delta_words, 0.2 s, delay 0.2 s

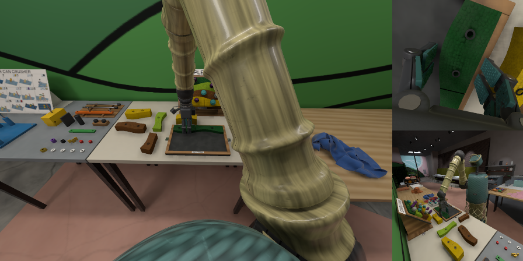R -53 499 607, 0 100 0, 2 0 100, 73. Base. Head -28 41. Camera 535, 0 66 76, 100 0 0

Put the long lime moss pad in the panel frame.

R left 3 up 16 away 2 ccw 1 close 6 E500500
